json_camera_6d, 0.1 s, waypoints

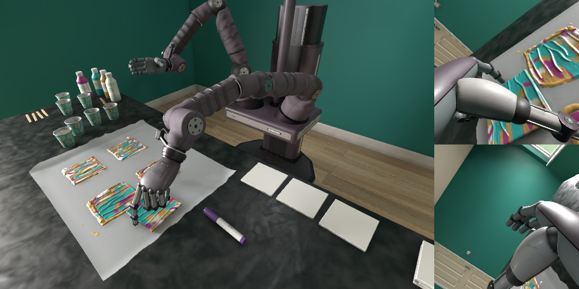R -301 -349 988, 7 43 -90, -100 -3 -9, 114, tips 15 -24 137, 21 109 141, 4 109 141, -13 110 136, -28 111 118. L -170 173 631, -8 88 47, 58 -35 74, 93, tips 90 36 107, 15 -109 141, 7 -35 80, -9 -32 71, -22 -32 63. Camera 502, -3 -82 -57
{"right": {"position": [-0.301, -0.349, 0.988], "rotation": [0.062, -0.904, -0.422, -0.996, -0.026, -0.090], "gripper": 0.114, "thumb": [0.015, -0.024, 0.137], "index": [0.021, 0.109, 0.141], "middle": [0.004, 0.109, 0.141], "ring": [-0.013, 0.110, 0.136], "little": [-0.028, 0.111, 0.118]}, "left": {"position": [-0.170, 0.173, 0.631], "rotation": [-0.810, -0.334, 0.482, 0.581, -0.346, 0.737], "gripper": 0.093, "thumb": [0.090, 0.036, 0.107], "index": [0.015, -0.109, 0.141], "middle": [0.007, -0.035, 0.080], "ring": [-0.009, -0.032, 0.071], "little": [-0.022, -0.032, 0.063]}}

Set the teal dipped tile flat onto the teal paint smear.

{"right": {"position": [-0.301, -0.350, 0.988], "rotation": [0.063, -0.904, -0.422, -0.996, -0.027, -0.091], "gripper": 0.114, "thumb": [0.015, -0.024, 0.137], "index": [0.021, 0.109, 0.141], "middle": [0.004, 0.109, 0.141], "ring": [-0.013, 0.110, 0.136], "little": [-0.028, 0.111, 0.118]}, "left": {"position": [-0.168, 0.172, 0.633], "rotation": [-0.810, -0.334, 0.482, 0.582, -0.348, 0.735], "gripper": 0.093, "thumb": [0.090, 0.036, 0.107], "index": [0.015, -0.109, 0.141], "middle": [0.007, -0.035, 0.080], "ring": [-0.009, -0.032, 0.071], "little": [-0.022, -0.031, 0.063]}}
